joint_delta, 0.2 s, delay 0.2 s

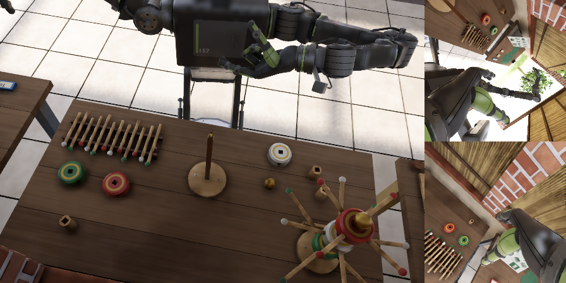R joints 17 119 23 79 117 -95 1, 326 -492 594, 0 0 -100, 100 0 0, 96, tips 15 -12 123, 21 106 124, 4 106 125, -13 107 122, -28 104 102. L joints 111 56 -83 110 -11 54 -66, 338 27 584, -31 -86 41, -2 44 90, 96, tips 15 12 123, 23 -106 124, 6 -106 125, -10 -40 66, -22 -39 59. Torso joints 427. Base. Camera 893 -44 1073, -52 3 -85, -2 100 5

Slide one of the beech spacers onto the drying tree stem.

L325678514554728319607500t500500500i499500500m500500500r500500501l500500500 B500500500
